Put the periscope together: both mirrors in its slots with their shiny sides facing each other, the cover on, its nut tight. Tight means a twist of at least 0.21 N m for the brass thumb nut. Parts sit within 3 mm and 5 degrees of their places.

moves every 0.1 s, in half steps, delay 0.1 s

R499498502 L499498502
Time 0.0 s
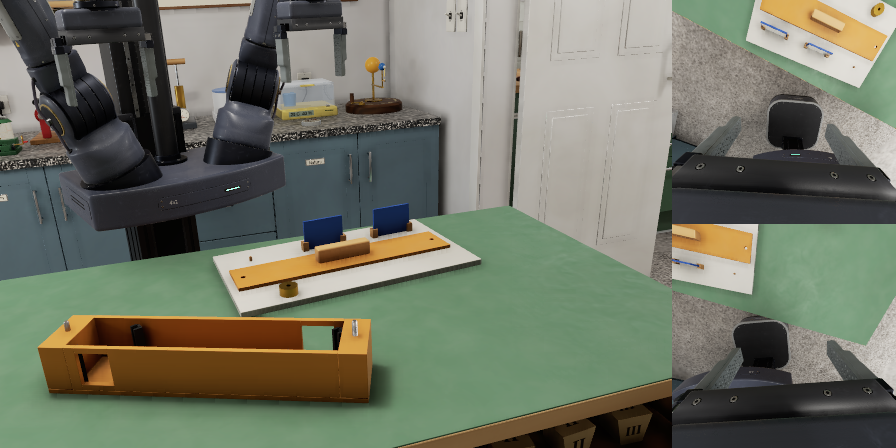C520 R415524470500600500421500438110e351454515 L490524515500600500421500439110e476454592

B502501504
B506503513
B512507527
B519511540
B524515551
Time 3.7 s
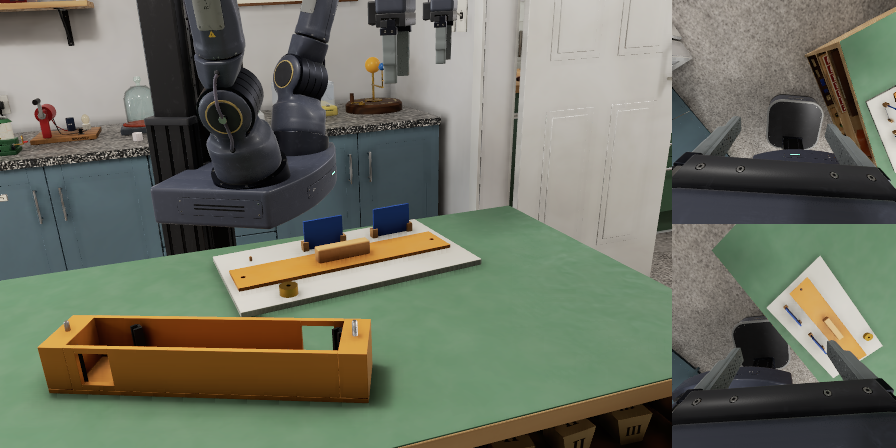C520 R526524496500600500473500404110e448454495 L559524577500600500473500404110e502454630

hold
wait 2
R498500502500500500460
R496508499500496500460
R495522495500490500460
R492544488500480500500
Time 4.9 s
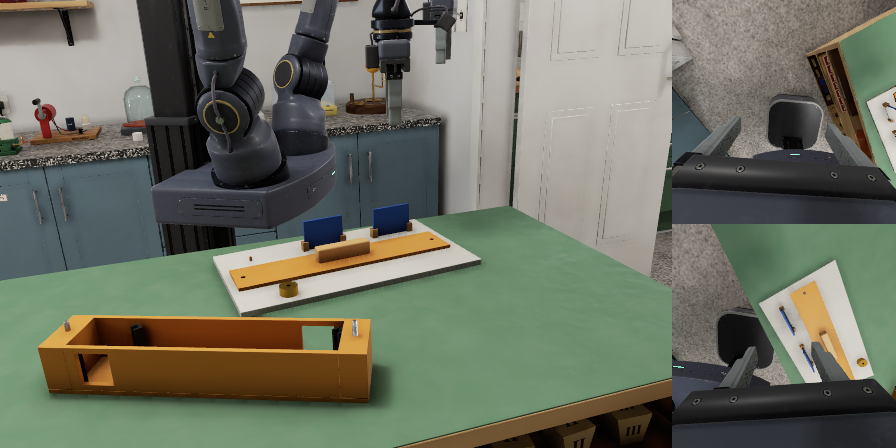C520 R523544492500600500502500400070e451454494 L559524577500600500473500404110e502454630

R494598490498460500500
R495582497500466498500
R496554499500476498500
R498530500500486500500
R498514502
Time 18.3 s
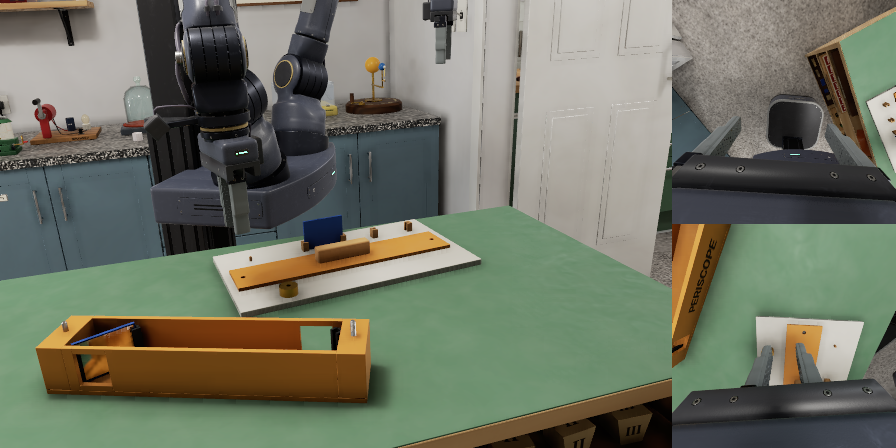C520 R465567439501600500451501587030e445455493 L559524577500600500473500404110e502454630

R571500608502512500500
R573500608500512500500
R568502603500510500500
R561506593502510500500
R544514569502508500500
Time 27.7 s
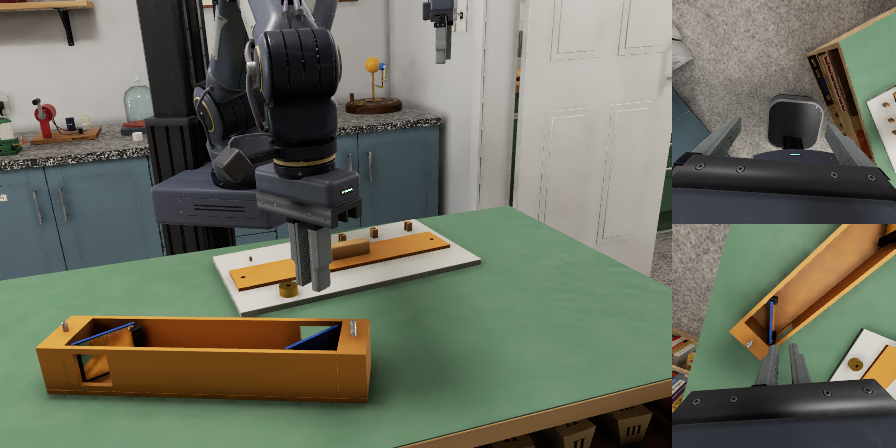C520 R492567395500600500422500562014e473480462 L559524577500600500473500404110e502454630

R512502632500444500540
R514506634502444500540
R513504638502444500540
R513504636500444500540
R514506634500444500540
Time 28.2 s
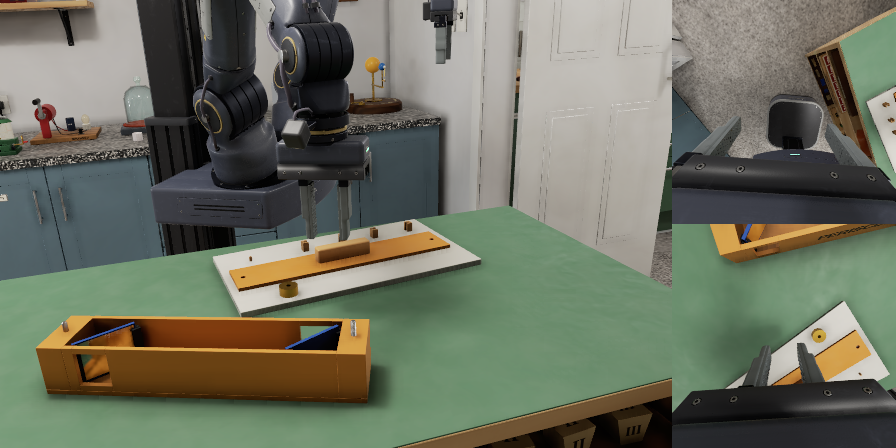C520 R496567429500600500401500516041e463462480 L559524577500600500473500404110e502454630

R514506634502444500540
R510516621502448500540
R507532600502454500540
R504540566502466500528
R501538531502478500500
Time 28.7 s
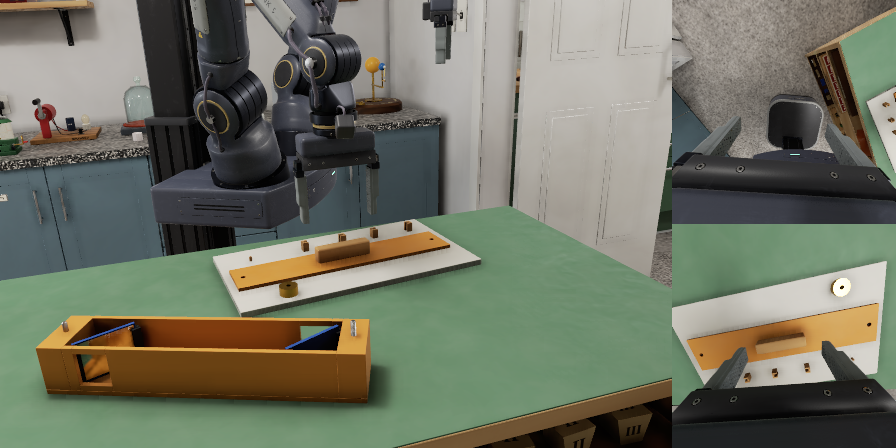C520 R499572459500600500405500470104e454456489 L559524577500600500473500404110e502454630

R500526510500488500500
hold
hold
hold
hold
R500510502
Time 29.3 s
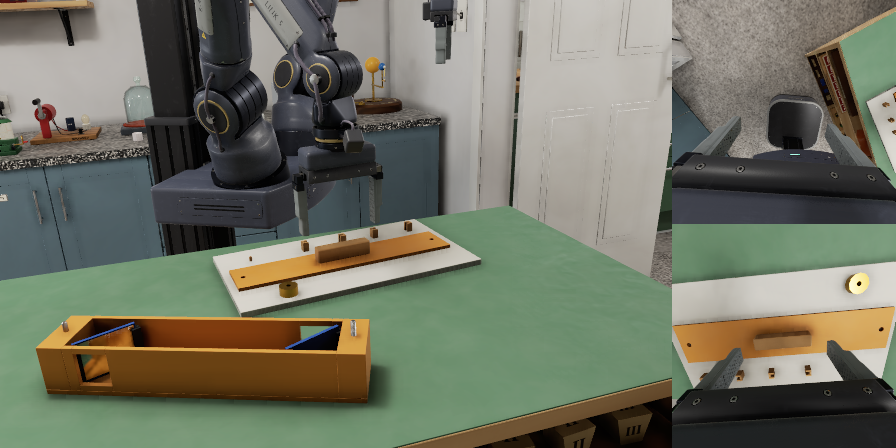C520 R499577462500600500407500463110e457457488 L559524577500600500473500404110e502454630

R501524504
R501540504
R499548504
R499544504
R500530502
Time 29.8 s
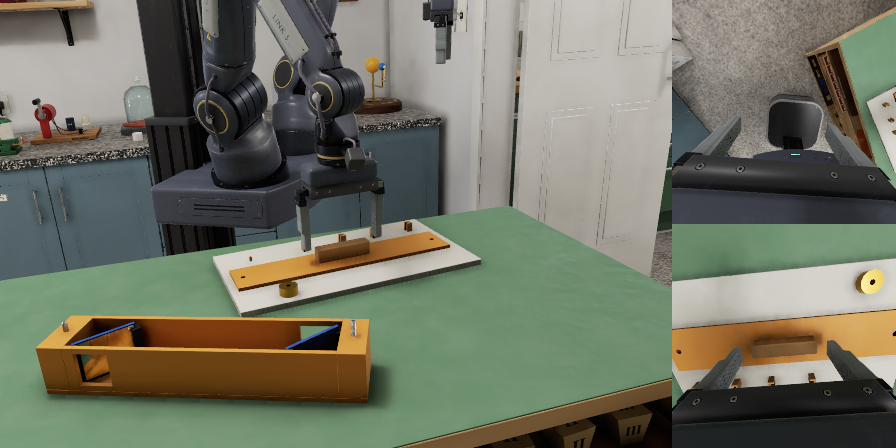C520 R500585462500600500407500463110e464460485 L559524577500600500473500404110e502454630

R498514502
hold
hold
R500498500500500500468
hold
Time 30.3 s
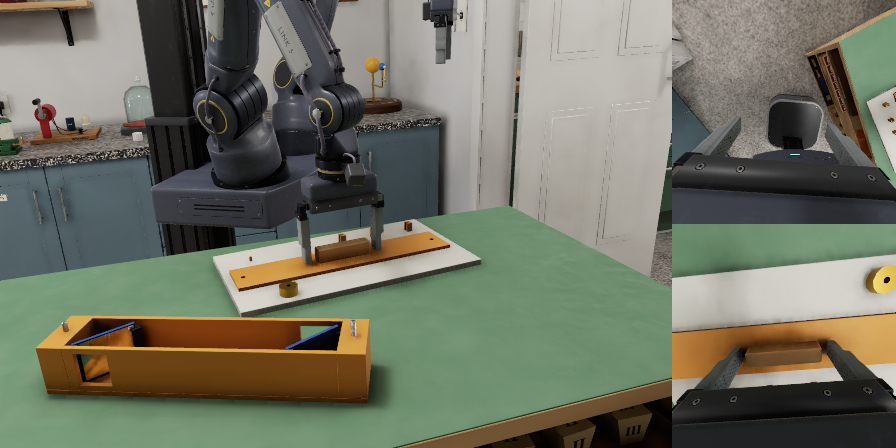C520 R499589462500600500407500463110e467462483 L559524577500600500473500404110e502454630

hold
hold
hold
hold
hold
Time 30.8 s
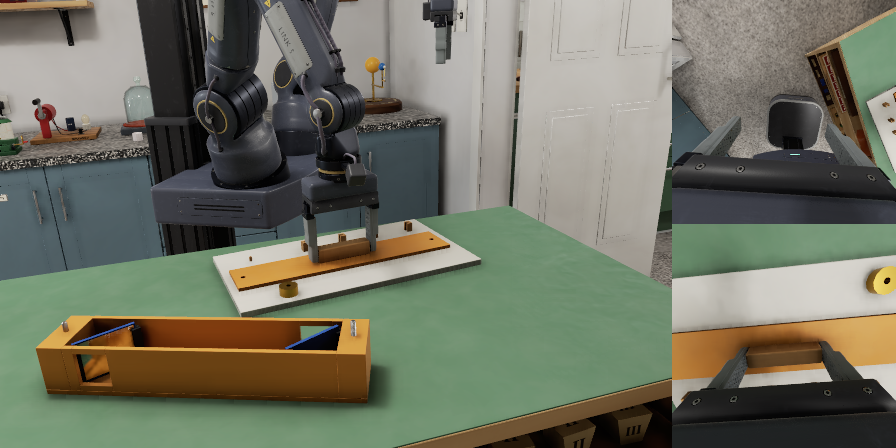C520 R500589462500600500407500463089e467462483 L559524577500600500473500404110e502454630

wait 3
R500488502
R500476502
R498460500498504498500
R495446495498506498500
R488428481500510500500
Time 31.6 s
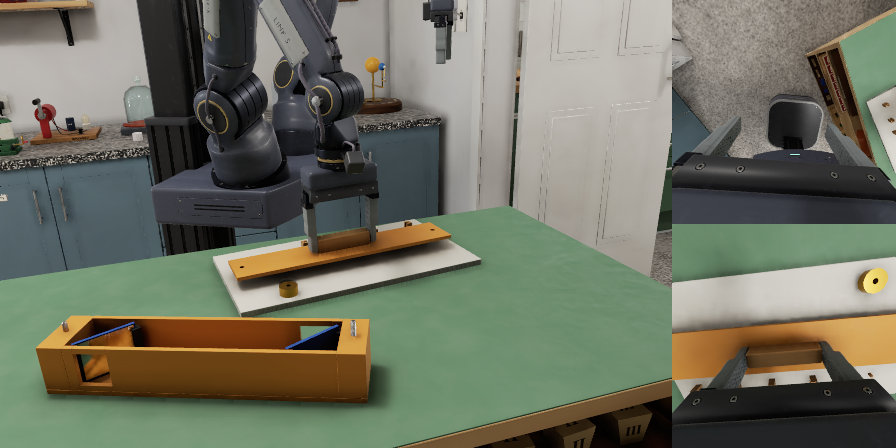C520 R499583462501600500407501464089e464460485 L559524577500600500473500404110e502454630

R478418460500514500500
R462432430500518500500
R449458407500518500500
R442480391500518500500
R441494387500520500500
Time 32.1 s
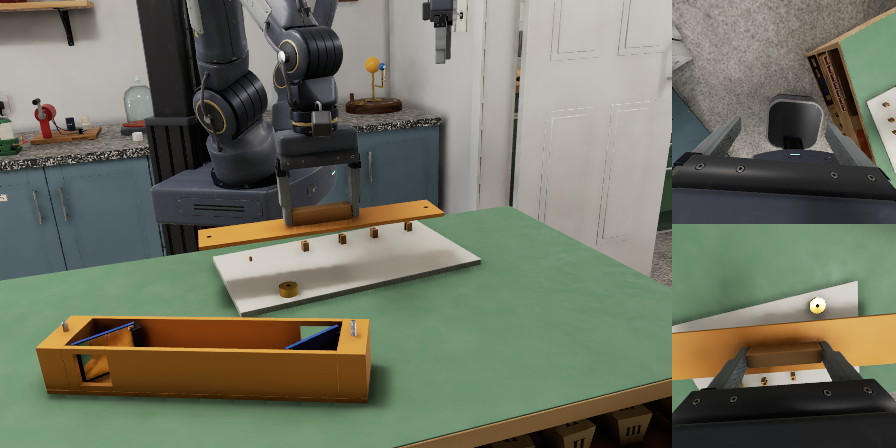C520 R491568445501600500403501478089e452456489 L559524577500600500473500404110e502454630

R441498387500520502500
R439498386498518502500
R440498391498518500500
R439498388498520500500
R440498389498520500500e512548437
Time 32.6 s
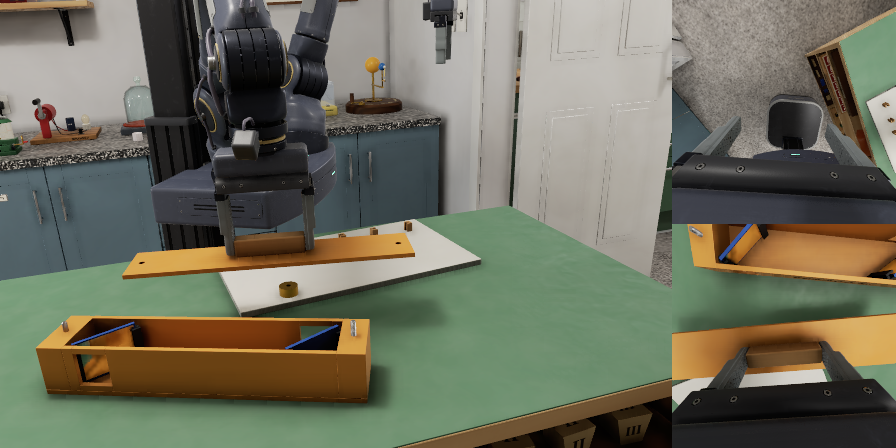C520 R476568415501600500400501495089e458462479 L559524577500600500473500404110e502454630

R442498391498518502500e506554434
R446500400498516502500
R458504419498512500500
R473510447498508500500
R484512472
